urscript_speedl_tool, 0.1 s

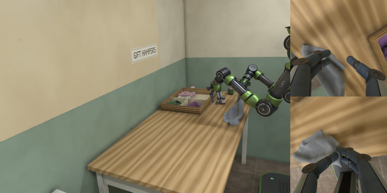R 706 602 1748, -31 95 -9, 63 27 73, 0, tips 0 -8 144, 12 6 147, -12 9 146. L 473 576 1616, -2 100 3, -36 -4 93, 36, tips 0 27 145, 12 -26 147, -12 -26 147. Base. Camera 1500, -2 29 96, 100 8 0

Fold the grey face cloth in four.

speedl(in_tool([-0.027, -0.010, -0.037, -0.01, 0.06, 0.01]), a=5) # right
rq_move(255) # right
set_thumb([0.000, 0.000, 0.000]) # right
set_index([0.000, 0.000, 0.000]) # right
set_middle([0.000, 0.000, 0.000]) # right
speedl(in_tool([-0.079, 0.023, 0.028, 0.04, -0.02, 0.47]), a=5) # left
rq_move(182) # left
set_thumb([0.000, 0.000, 0.000]) # left
set_index([0.000, 0.000, 0.000]) # left
set_middle([0.000, 0.000, 0.000]) # left
set_base([0.000, 0.000, 0.00])
